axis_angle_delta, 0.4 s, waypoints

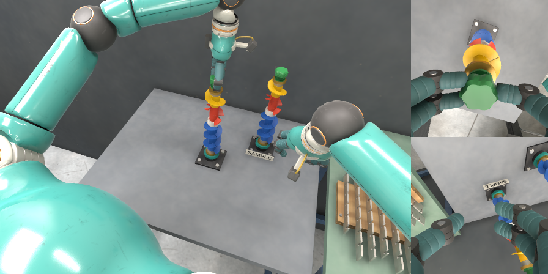R 486 -220 280, 46 20 -87, -10 98 17, 33, tips 0 -25 145, 12 25 147, -12 24 146. L 566 47 322, 0 6 -100, -87 -49 -3, 26, tips 0 23 129, 12 -19 130, -12 -21 130. Base. Camera 17 -261 763, 59 36 -72, 55 -84 3

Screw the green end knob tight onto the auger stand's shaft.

right position: 0.1 0.0 0.0; gripper: 3.3; thumb: 0.0 0.0 0.0; index: 0.0 0.0 0.0; middle: 0.0 0.0 0.0
left position: 0.1 0.1 -0.5; rotation: 0.00 0.02 -1.00 51.0; gripper: 1.1; thumb: 0.0 -1.0 -0.4; index: 0.0 0.6 -0.2; middle: 0.0 0.9 -0.3
base: 0.0 0.0 0.0
